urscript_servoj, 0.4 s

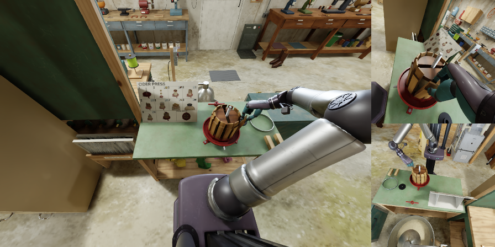R joints 64 36 28 89 27 77 -103, 434 -194 234, -11 23 -97, 54 83 13, 0, tips 15 36 124, 16 56 126, 7 45 63, -10 43 56, -22 41 51. Torso joints 696. Base. Camera 15 150 773, 59 -2 -81, -3 -100 0
servoj([1.1236, 0.6344, 0.4925, 1.5524, 0.4776, 1.3496, -1.7965])
rq_move(255)
set_thumb([0.015, 0.036, 0.124])
set_index([0.016, 0.056, 0.126])
set_middle([0.007, 0.045, 0.063])
set_ring([-0.010, 0.043, 0.056])
set_little([-0.022, 0.041, 0.051])
set_torso([0.696])
set_base([0.000, 0.000, 0.0000])

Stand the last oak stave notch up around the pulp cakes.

servoj([1.1021, 0.5845, 0.4942, 1.6063, 0.4654, 1.2857, -1.7856])
set_thumb([0.016, 0.044, 0.122])
set_index([0.017, 0.048, 0.123])
set_ring([-0.010, 0.043, 0.055])
set_little([-0.021, 0.041, 0.052])
set_base([0.000, 0.000, -0.0001])
